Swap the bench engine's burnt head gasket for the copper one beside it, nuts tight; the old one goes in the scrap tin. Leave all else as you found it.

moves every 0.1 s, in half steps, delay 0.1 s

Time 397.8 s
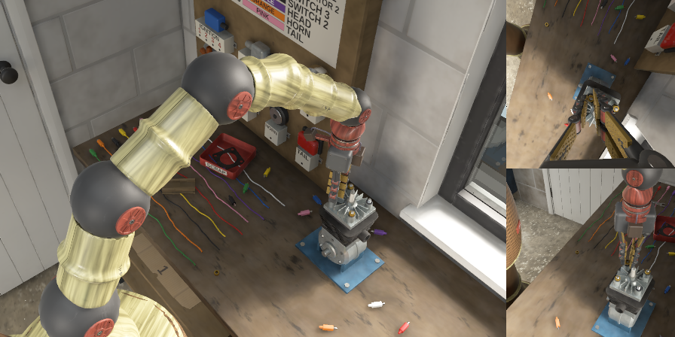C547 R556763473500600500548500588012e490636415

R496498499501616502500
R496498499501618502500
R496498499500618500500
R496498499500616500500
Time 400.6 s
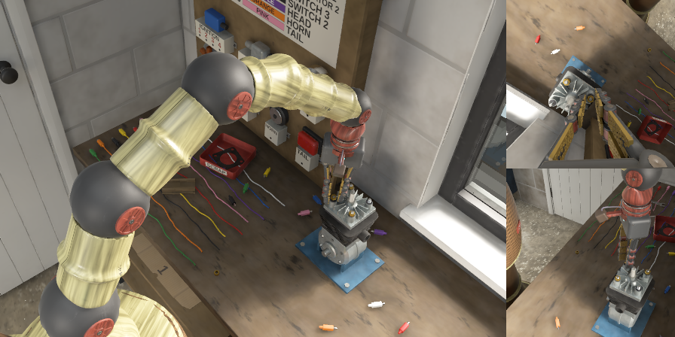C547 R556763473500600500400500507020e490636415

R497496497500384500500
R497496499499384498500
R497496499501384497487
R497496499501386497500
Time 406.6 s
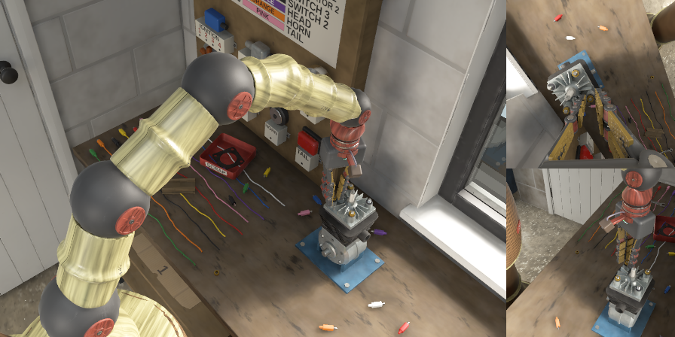C547 R556763473500600500407500464020e490636415

R497496499502386499487
R497496499501384497500
R497496499499392498500
R497496497500432500500
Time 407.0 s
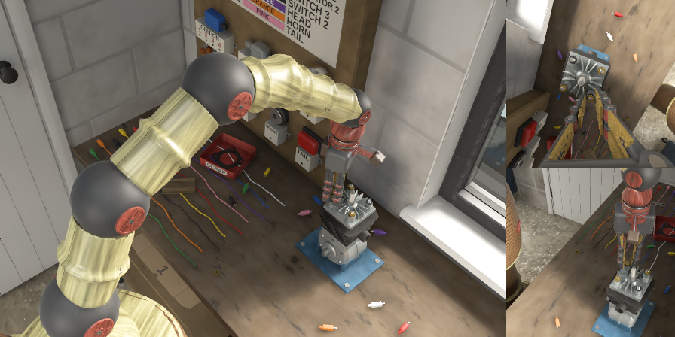C547 R556763473500600500467500406020e490636415

R497496499
hold
hold
hold
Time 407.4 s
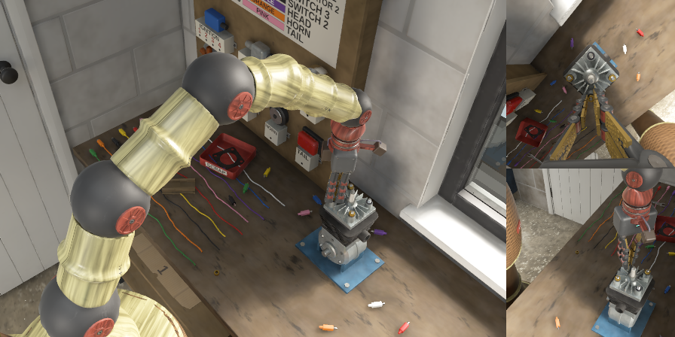C547 R556763474500600500497500400012e490636415

hold
R497496497500548500500
R497496497500596500500
R497496497498614501500
R497496497499616503500
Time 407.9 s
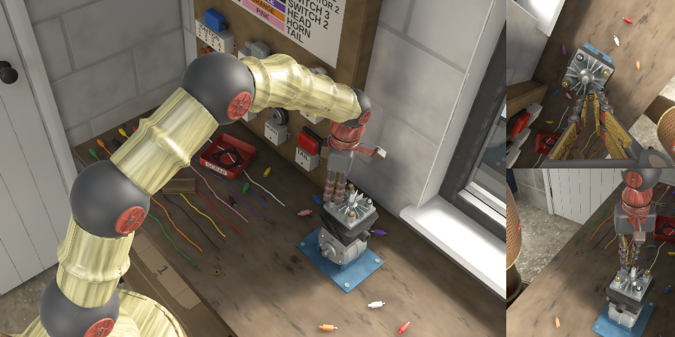C547 R556763474500600501462501408012e490636415

R497496497501616502500
R495496498500614500500
R495496498499614503500
R495496498499616503500
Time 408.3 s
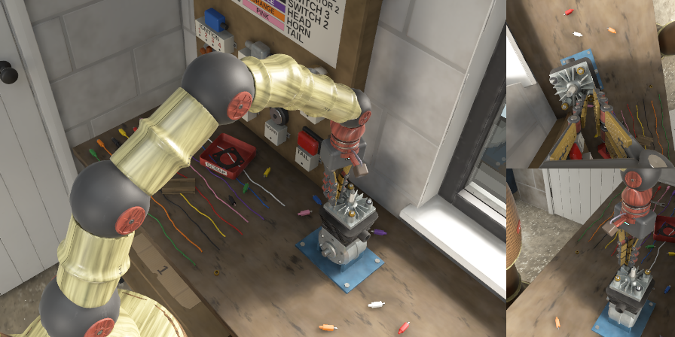C547 R556763474501600501405501470012e490636415

R495496498499616503500
R495496498501614502500
R495496498501616502500
R495496498501616502500
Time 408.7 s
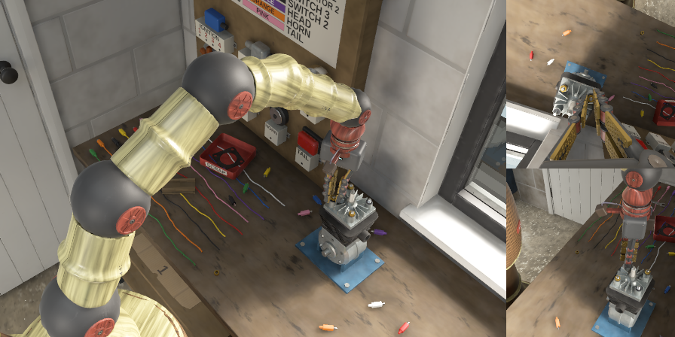C547 R556763473501600500415500553012e490636415

R496496499501616502500
R496496499501616502500
R496496499501614502500
R496496499501614502500
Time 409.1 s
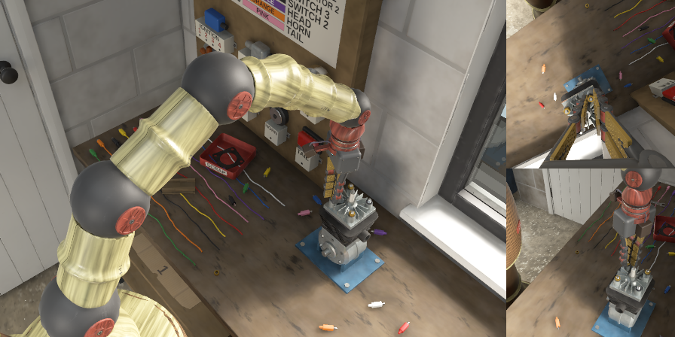C547 R556763473501600500498500600012e490636415

R496496499501616502500
R496496499501616502500
R496496499501616502500
R496496499500616500500
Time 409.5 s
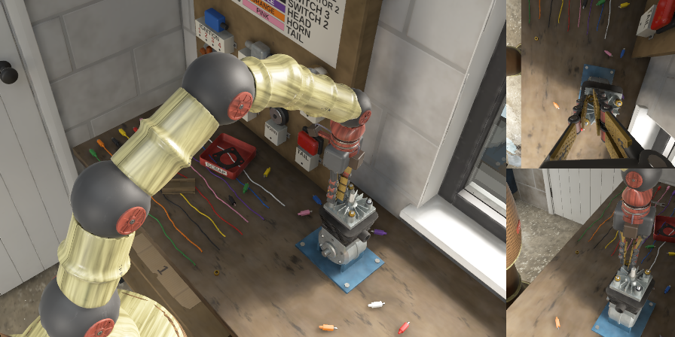C547 R556763473500600500567500574012e490636415

R496496499500614500500
R497496499500614500500
R497496499501616502500
R497496499501608502510
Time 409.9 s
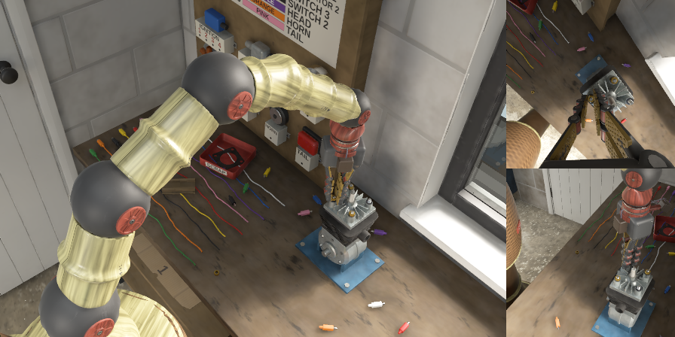C547 R556763473500600500600500496012e490636415

R497496499500568500508
R497496499500526500500
hold
R497496499500490500500
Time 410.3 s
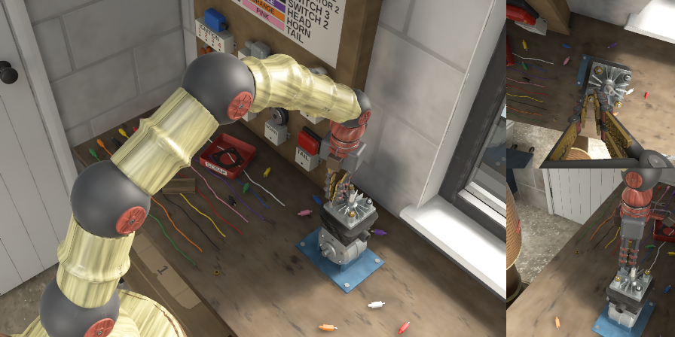C547 R556763473500600500584500446012e490636415

R497496499499448498500
R497496497501406497500
R497496497502388499500
R497496497500386500500
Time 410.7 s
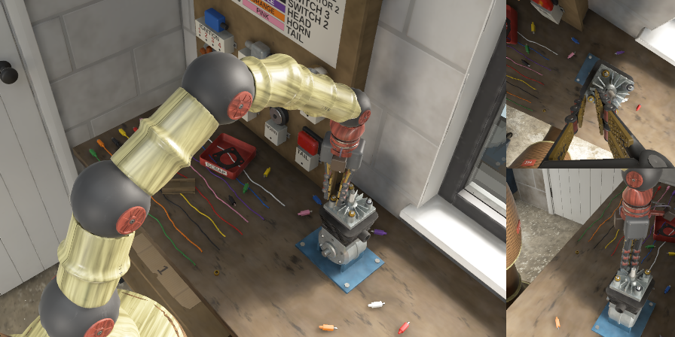C547 R556763474500600500598500480020e490636415

R497496499499384498500
R497496499501384497500
R497496499502384499500
R497496499500386500500
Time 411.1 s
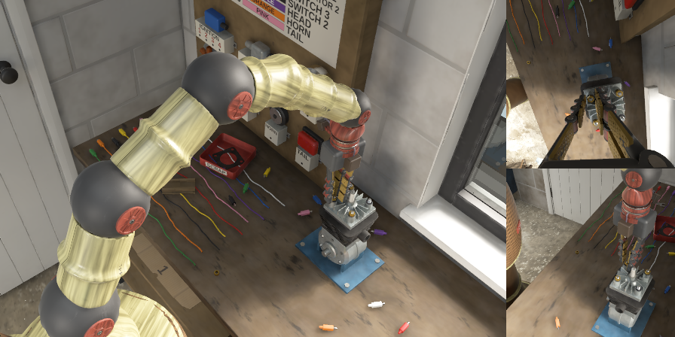C547 R556763473500600500578500562020e490636415

R497496499499386498500
R497496499499384498500
R497496497501384497500
R497496497502384499500
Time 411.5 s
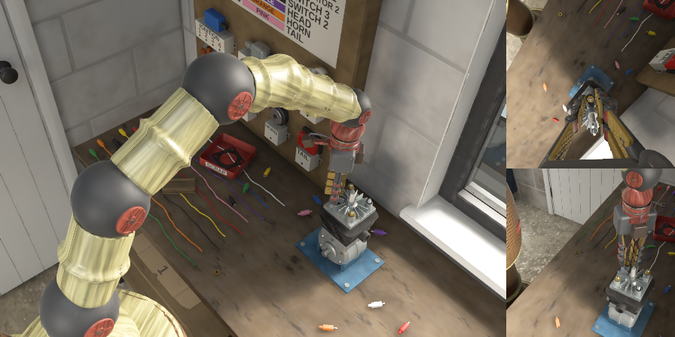C547 R556763474500600500492500600020e490636415

R497496497500386500500
R497496499499386498500
R498498501501384497500
R497496499501384497500
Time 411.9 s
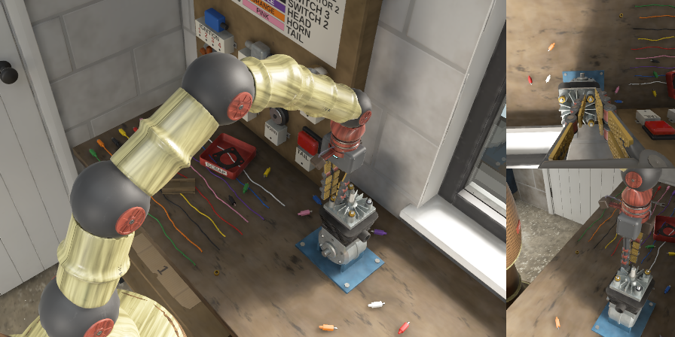C547 R556763473500600500425500567020e490636415

R497496497499384498500
R497496497499384498500
R497496499500386500500
R497496499500386500500
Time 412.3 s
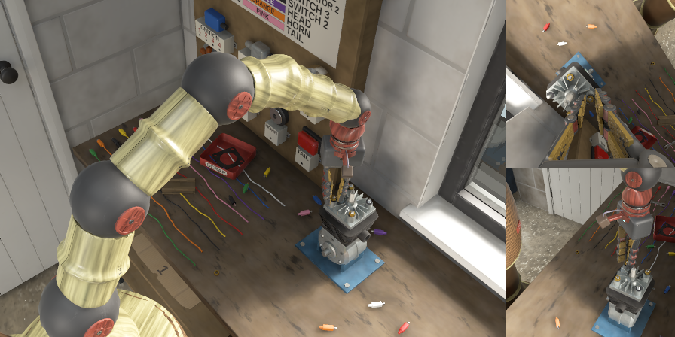C547 R556763473500600500401500485020e490636415

R497496499501384497500
R497496499501384497487
R497496499499386498500
R497496499500394500500
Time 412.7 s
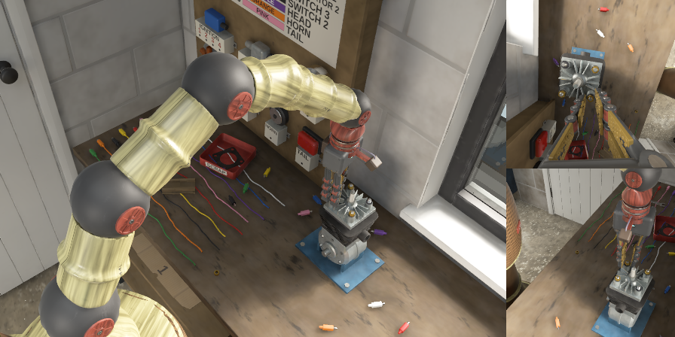C547 R556763473500600500448500415020e490636415

R497496499500432500500
R497496499
hold
hold
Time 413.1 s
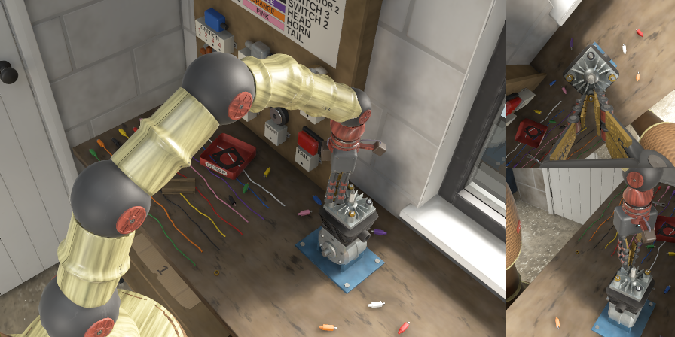C547 R556763474500600500497500400013e490636415

hold
hold
R497496497500548500500
R497496497500596500500
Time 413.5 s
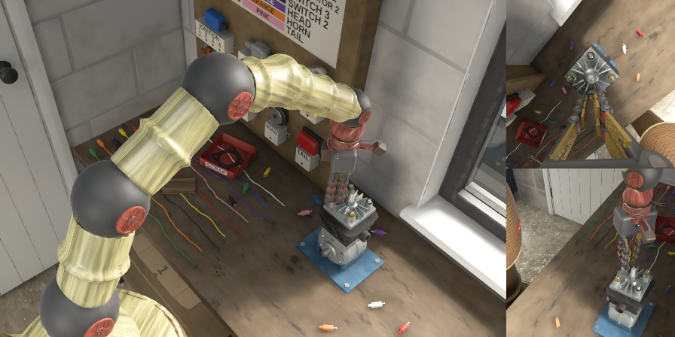C547 R556763474500600500496500400012e490636415

R497496497500614500500
R497496497501616502500
R495496498501616502500
R495496498499614503500
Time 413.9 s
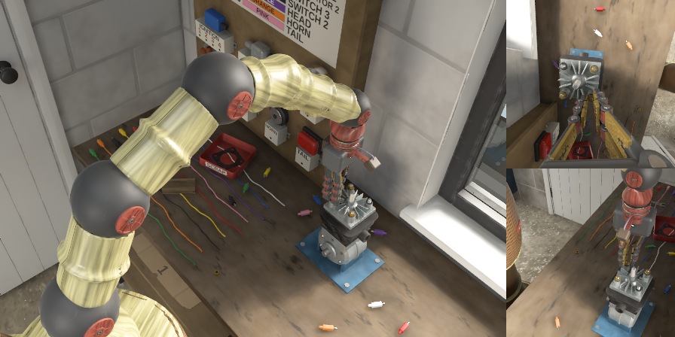C547 R556763474500600501426501432012e490636415

R495496498499614503500
R495496498499616503500
R495496498501616502500
R495496498501614502500
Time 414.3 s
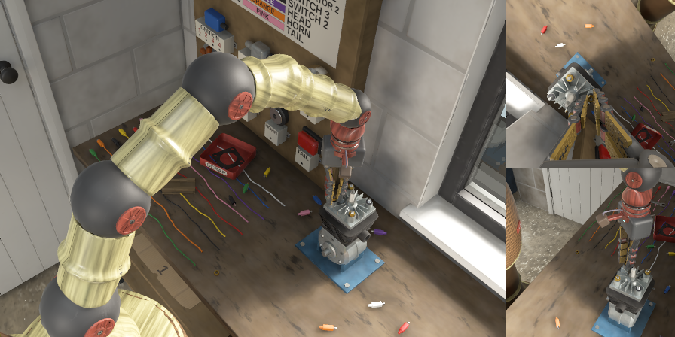C547 R556764473500600500401500513012e490636415

R495496498499614503500
R496496499499616503500
R494496500501616502500
R496496499501616502500
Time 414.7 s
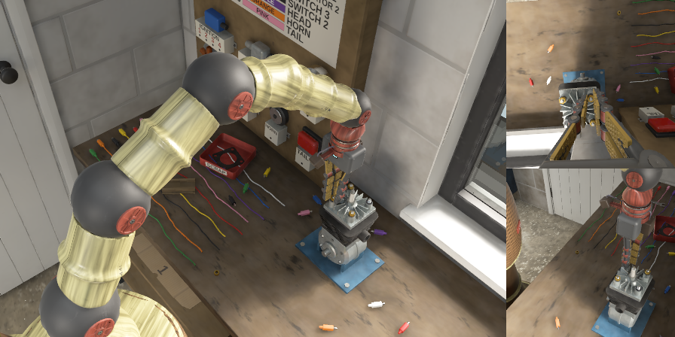C547 R556764473500600500446500584012e490636415

R496496499501616502500
R496496499501616502500
R496496499500614500500
R496496499500614500500
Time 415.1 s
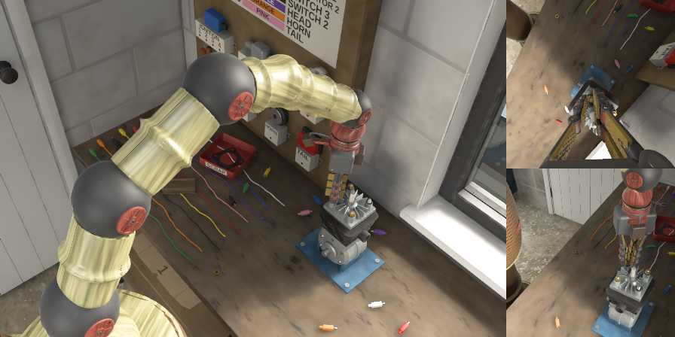C547 R556764473500600500530500595012e490636415

R496496499500616500500
R496496499501616502500
R497496499501614502500
R497496499500614500500
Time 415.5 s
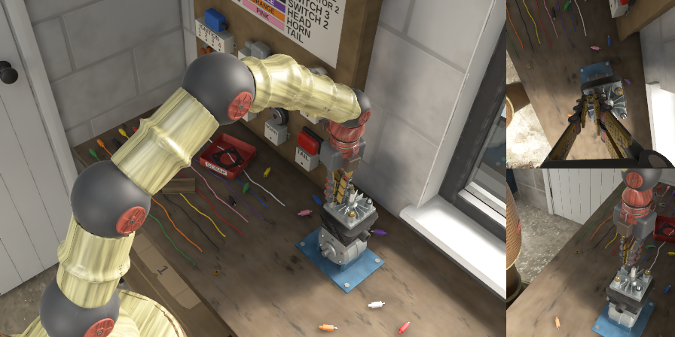C547 R556764473500600500592500538012e490636415

R497496499500616500500
R497496499500608500510
R497496499500570500508
R497496499500528500500
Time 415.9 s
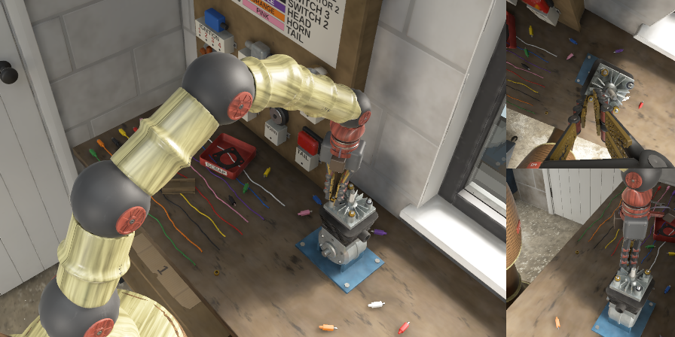C547 R556764473500600500590500456012e490636415

R497496499500504500500
R497496499500488500500
R498496501500448500500
R497496503499408498500
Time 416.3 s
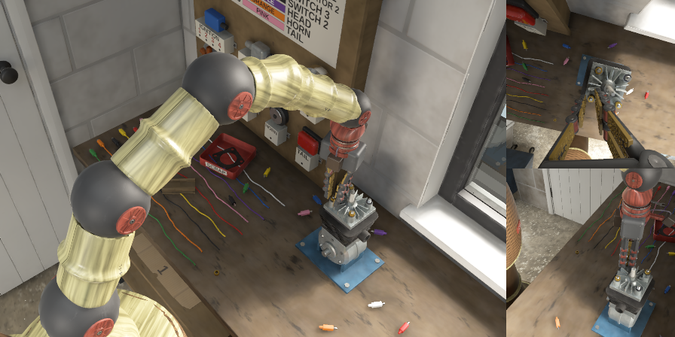C547 R556764474500600500586500448021e490636415

R496496501501390497500
R496496499502388499500
R495496498500386500500
R494496496499386498500
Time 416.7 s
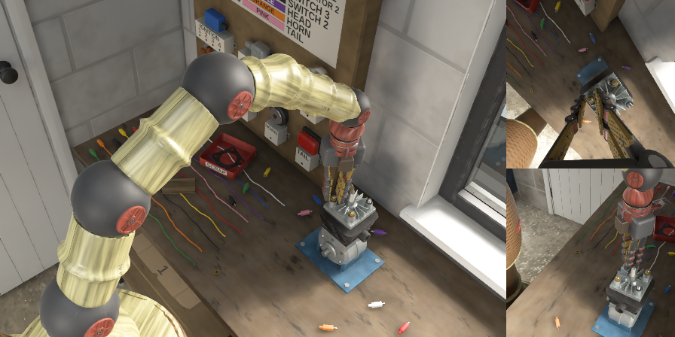C547 R555764474500600500598500522020e490636415

R494496496501386497500
R494496496500388500500
R496496495500388500500
R499496496500386500500
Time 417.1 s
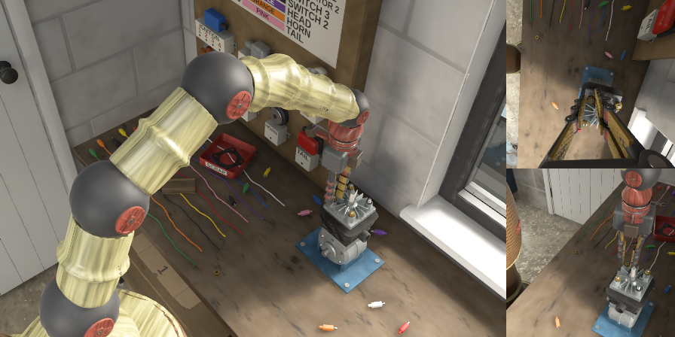C547 R555764474500600500547500588020e490636415

R499496496501386497500
R499496496501386497500
R496496495499386498500
R499496496499388498500
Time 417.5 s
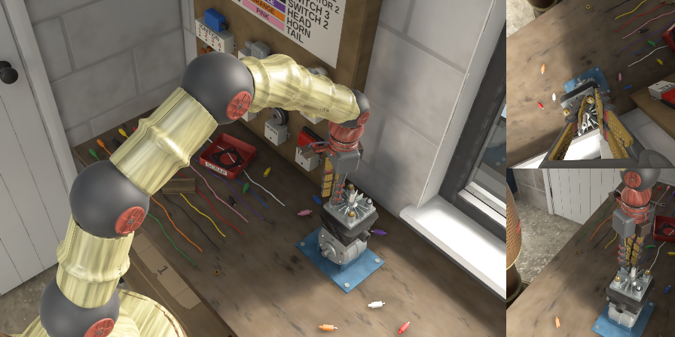C547 R555764473500600500464500593020e489636415

R499496498500388500500
R501496497500386500500
R501496497501386497500
R499496498501386497500
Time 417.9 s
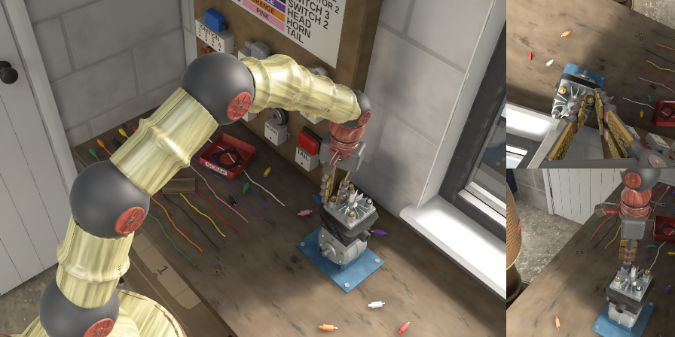C547 R555764473500600500406500534020e490636415

R497496499499388498500
R499496498499388498500
R500496500500386500500
R500496500500386500500
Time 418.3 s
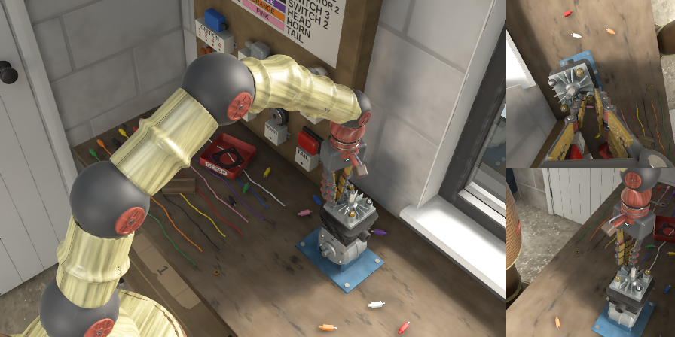C547 R556764473500600500413500451020e490636415

R498498501501386497500
R498498501501394497480
R498496501500426500500
R497494499500460500500
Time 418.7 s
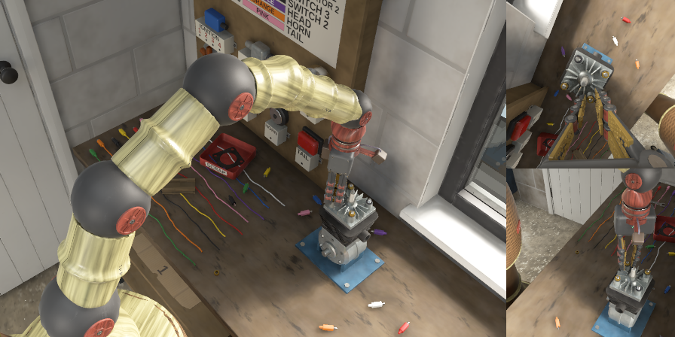C547 R556764473500600500478500402020e490636415

R497496499500484500500
hold
hold
hold
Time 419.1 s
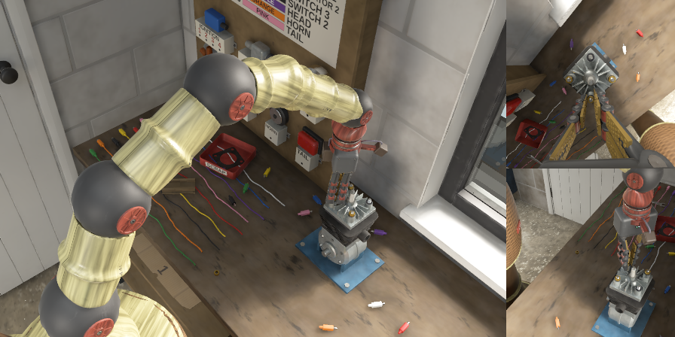C547 R556764473500600500496500400014e490637415

hold
hold
R499496496500544500500
R498496494500592500500
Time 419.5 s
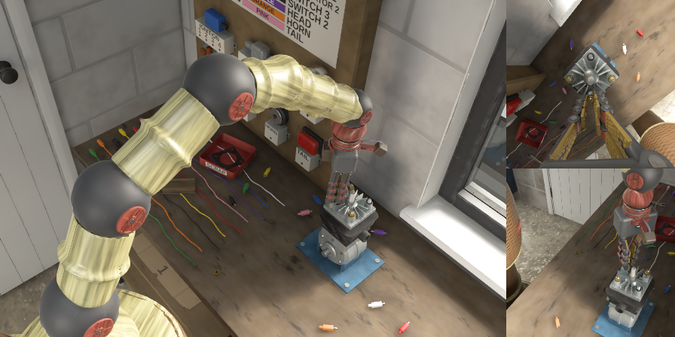C547 R556764474500600500496500400012e490637415

R498496494500610500500
R496496495498610501500
R496496493498610501500
R496496493498612501500
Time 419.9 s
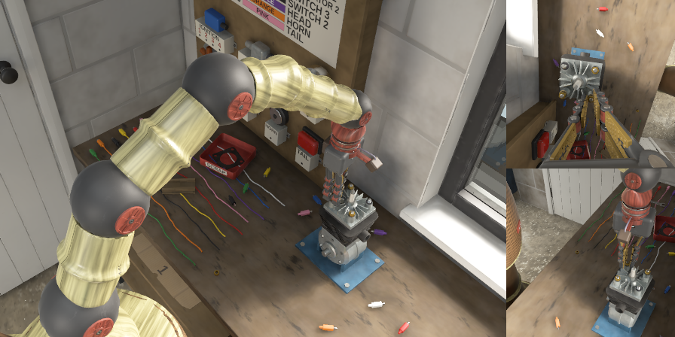C547 R556764473500600501430501429012e490636415

R494496494499612503500
R494496494499610503500
R492496494499610503500
R492496496499612503500
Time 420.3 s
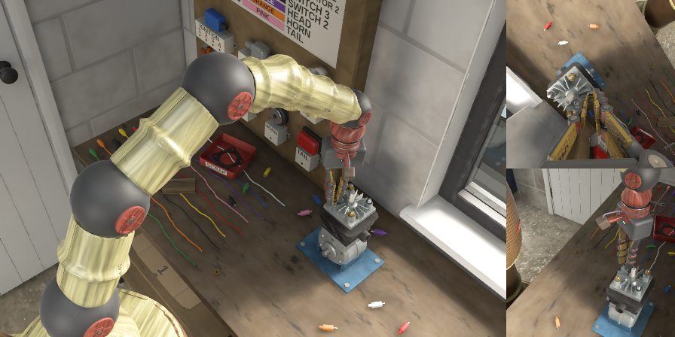C547 R556764473500600500400500504012e490636415

R490496497499612503500
R490496497501612502500
R491496499501612502500
R491496499499610503500
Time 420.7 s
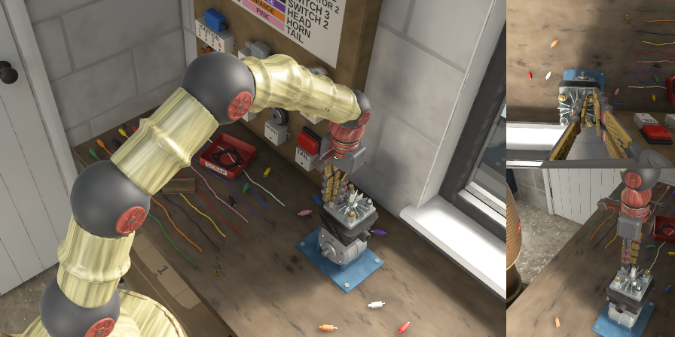C547 R556764473501600500436500577012e489636415

R492496501501610502500
R492496501501610502500
R492496503501600502500
R492496503501588502500
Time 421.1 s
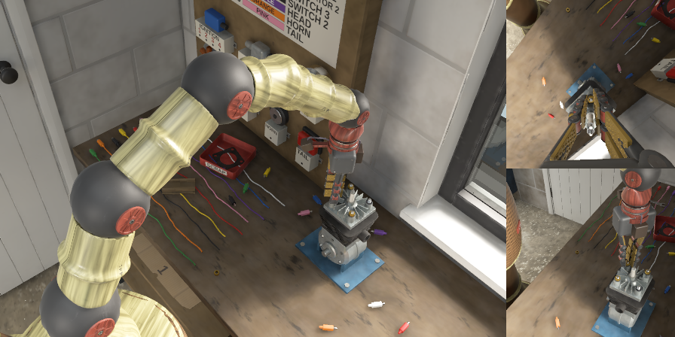C547 R555764473501600500513500599012e489636415

R494496502501576502500
R494496502501566502500
R494496502501554502500
R495496504503544501500
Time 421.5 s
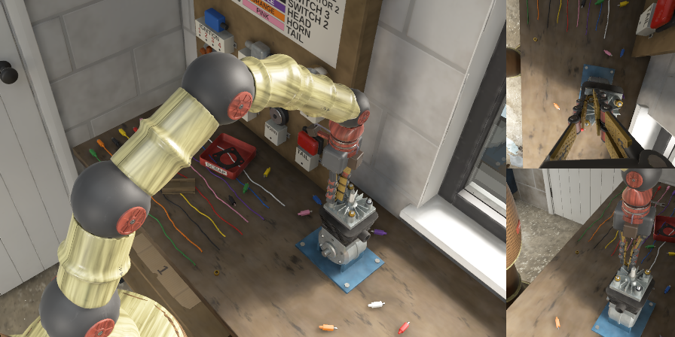C547 R555764473500600500565500576012e490636415

R494496502503526501500
hold
hold
R495496504500540500500
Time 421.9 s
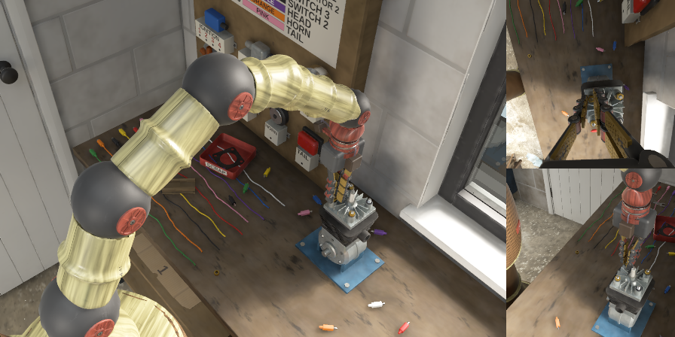C547 R555764473500600500579500562012e490636415

R497496503500572500500
R495496504503554501500
hold
R495496504502506499500
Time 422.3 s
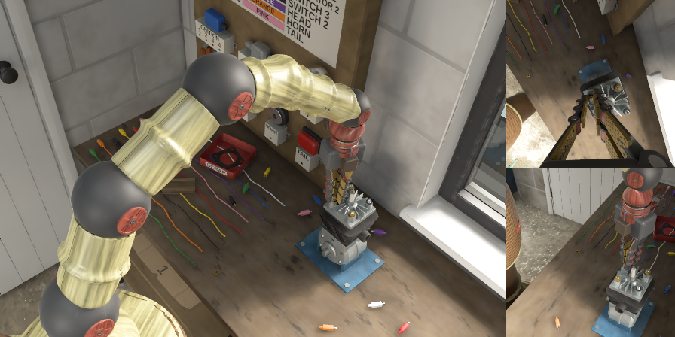C547 R556764473500600500595500533012e490636416

hold
hold
R497496503503538501500
R497496503503572501500
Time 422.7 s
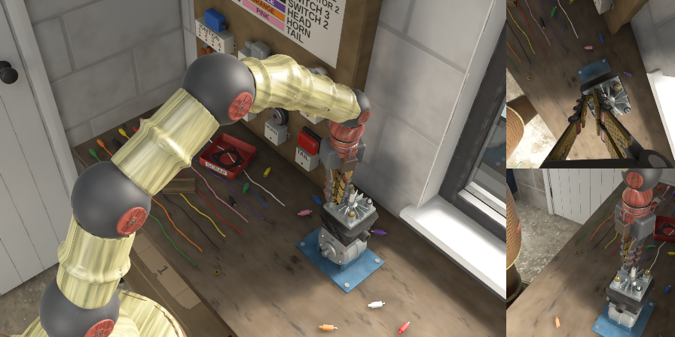C547 R556764473500600500595500530012e490636416

R497496503500554500500
R496496501500520500500
hold
hold
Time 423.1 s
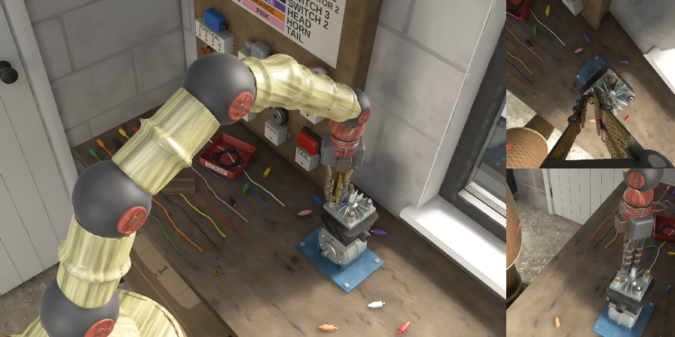C547 R556764474500600499600500497012e490637416

R496496501502524499500
R496496501502542499500
R496496501500532500500
hold
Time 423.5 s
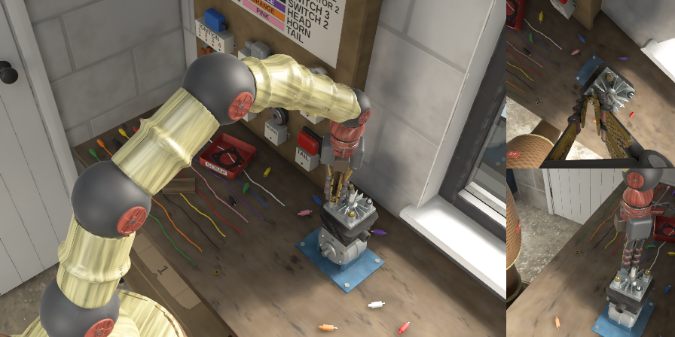C547 R556764474500600500598500483013e490636416

R496496499
hold
R496496499503502501510
R496496499503500501507
